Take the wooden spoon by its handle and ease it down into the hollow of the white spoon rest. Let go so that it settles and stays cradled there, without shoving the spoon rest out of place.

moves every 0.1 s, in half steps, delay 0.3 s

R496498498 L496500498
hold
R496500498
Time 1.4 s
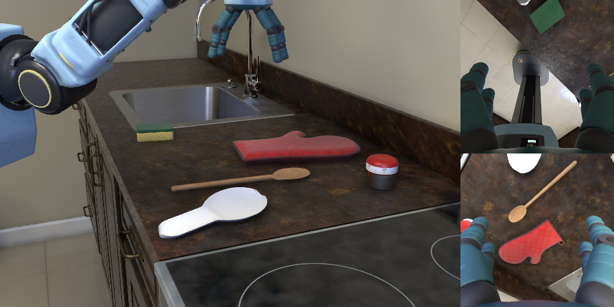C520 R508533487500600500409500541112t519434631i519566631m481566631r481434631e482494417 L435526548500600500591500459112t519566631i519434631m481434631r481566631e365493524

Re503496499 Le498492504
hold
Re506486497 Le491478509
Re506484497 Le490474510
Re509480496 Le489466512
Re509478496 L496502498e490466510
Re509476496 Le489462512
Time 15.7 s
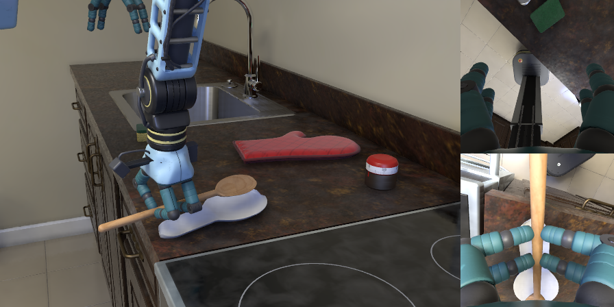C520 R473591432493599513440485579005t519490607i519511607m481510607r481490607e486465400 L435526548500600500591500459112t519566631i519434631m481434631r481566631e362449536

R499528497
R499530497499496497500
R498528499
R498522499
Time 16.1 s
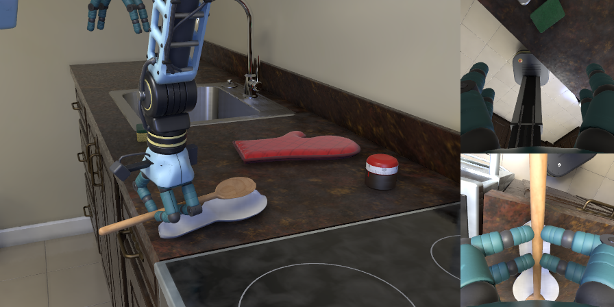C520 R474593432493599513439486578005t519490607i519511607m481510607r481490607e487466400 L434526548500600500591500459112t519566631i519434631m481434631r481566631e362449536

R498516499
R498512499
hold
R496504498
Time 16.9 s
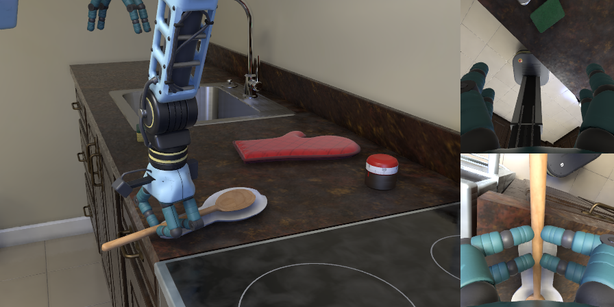C520 R474599432494599512438487577005t519490607i519511607m481510607r481490607e488473400 L435526548500600500591500459112t519566631i519434631m481434631r481566631e362449536

Rt500503498i500496498m500496497r500504497
Rt500499500i500501500m500501500r500499500
Rt500497500i500503500m500503500r500497500
Rt500495500i500505499m500505499r500495499
hold
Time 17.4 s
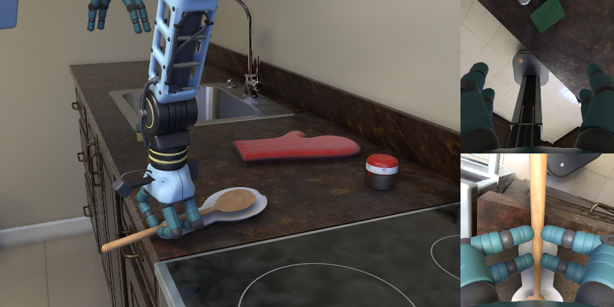C520 R474599432494599512438487577006t519490607i519512607m481511607r481489608e488473400 L435526548500600500591500459112t519566631i519434631m481434631r481566631e362449536

Rt500497500i500502500m500503500r500497500
Rt500497501i500502501m500503501r500498501
R498498499i500501502m500502502r500498502
R498488499i500501502
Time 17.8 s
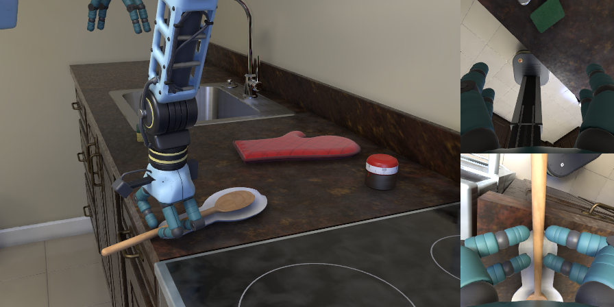C520 R474599432494599512438487577016t519484607i519516607m481516607r481484607e488473400 L434526548500600500591500459112t519566631i519434631m481434631r481566631e362449536

R498472499t500499501i500501501m500501501e488476489
R496446500e474454477
R496422500e461432472
R496404500e449414472
R496398500e449402486
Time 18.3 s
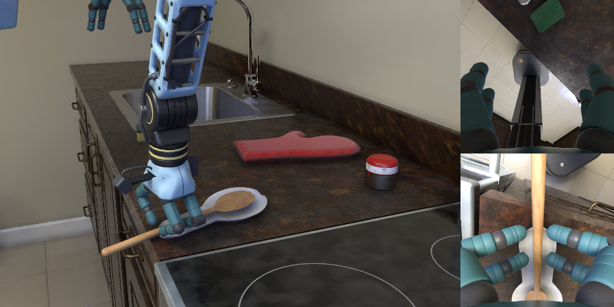C520 R474597432494599512438487577019t519482609i519518609m481518609r481482609e487472399 L435526548500600500591500459112t519566631i519434631m481434631r481566631e362449536

R496406500e456406501
R497422501e468416517
R497450501e482444517
R498474499e492470514
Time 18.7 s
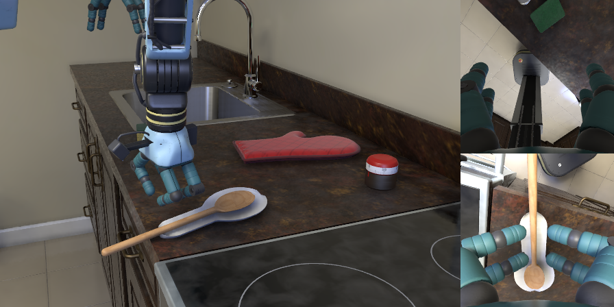C520 R474582432494599512438487577020t519482609i519518609m481518609r481482609e480459395 L434526548500600500591500459112t519566631i519434631m481434631r481566631e362449536

R498490499e499488506
Re501496503
hold
hold
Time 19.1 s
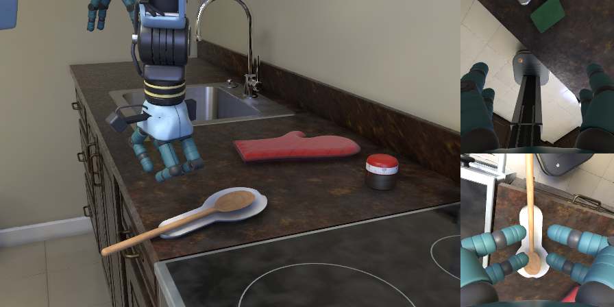C520 R474574432494599512438487577020t519482609i519518609m481518609r481482609e475449397 L434526548500600500591500459112t519566631i519434631m481434631r481566631e362449536

hold
hold
hold
hold
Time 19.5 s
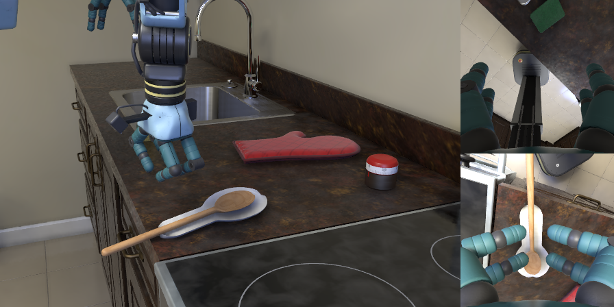C520 R474574432494599512438487577020t519482609i519518609m481518609r481482609e475448397 L435526548500600500591500459112t519566631i519434631m481434631r481566631e362449536

hold
hold
hold
hold
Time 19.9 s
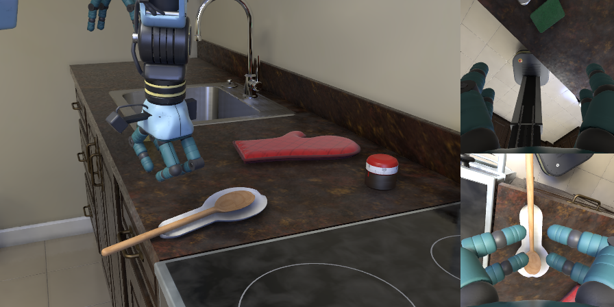C520 R474574432494599512438487577020t519482609i519518609m481518609r481482609e475448397 L435526548500600500591500459112t519566631i519434631m481434631r481566631e362449536

hold
hold
hold
hold
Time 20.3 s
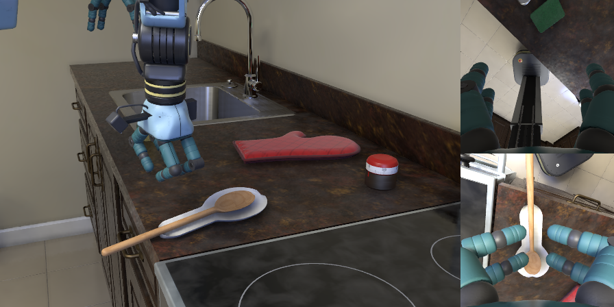C520 R474574432494599512438487577020t519482609i519518609m481518609r481482609e475448397 L435526548500600500591500459112t519566631i519434631m481434631r481566631e362449536

done
